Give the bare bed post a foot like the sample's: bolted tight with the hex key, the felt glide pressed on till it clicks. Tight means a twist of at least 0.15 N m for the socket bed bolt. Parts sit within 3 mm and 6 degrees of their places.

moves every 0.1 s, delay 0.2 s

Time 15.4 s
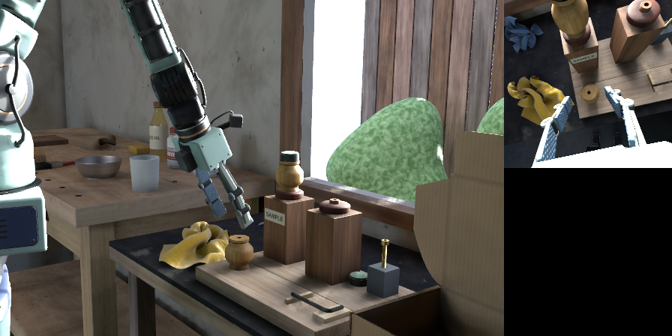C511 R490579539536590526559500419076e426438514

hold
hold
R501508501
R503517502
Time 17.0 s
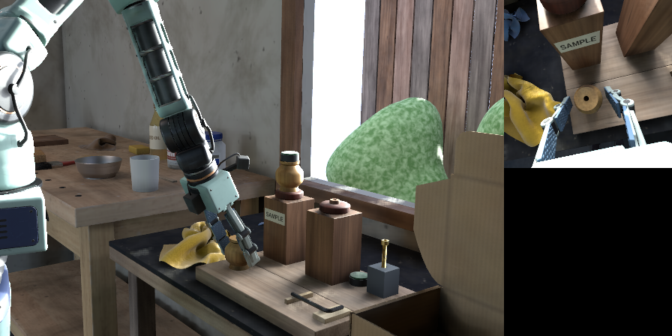C511 R494599542536589527560500420076e433457535

hold
hold
hold
hold
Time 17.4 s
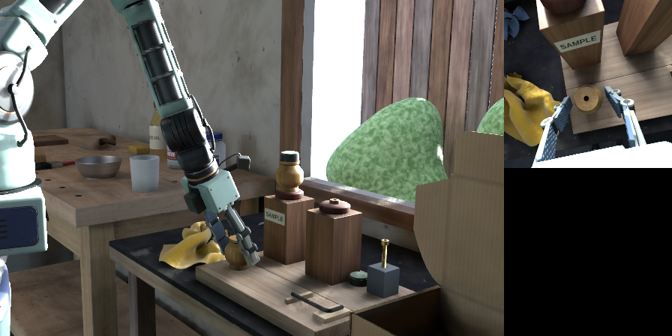C511 R494599542535590526560500420076e433457534

hold
hold
hold
hold
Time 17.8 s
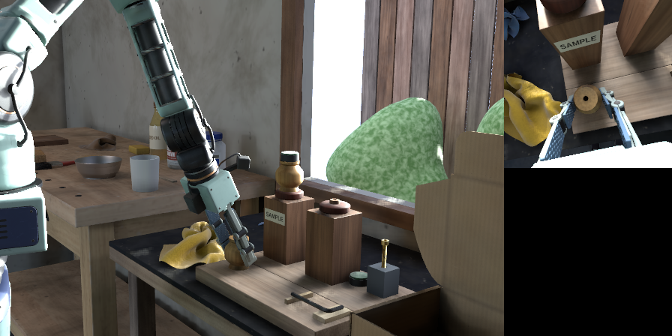C511 R494599541535590526560500420053e433457534

hold
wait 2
R501490500
R502479499500501500500
R507466498499503499500
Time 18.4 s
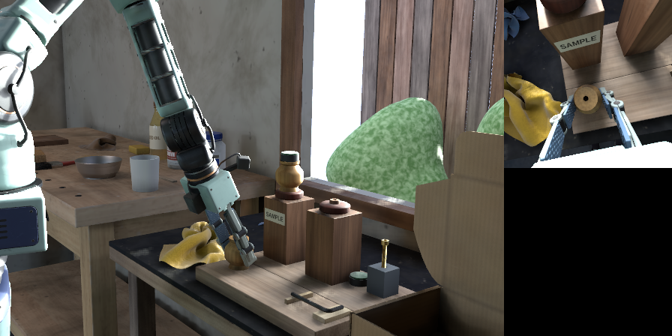C511 R494599542535590526560500420053e433457534

R512459498498504499500
R514464498498503500500
R514473497498502500500
R514480497499502499500
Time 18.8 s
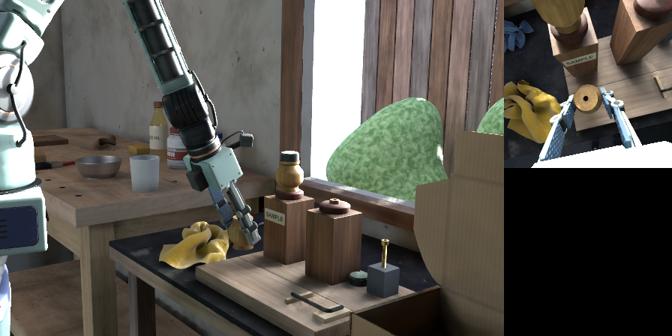C511 R496586541537590523557498418053e431445522

R514481498499503499500
R516479497499503499500
R522475496499503499500e516492459
R523475495499504499500e510495468
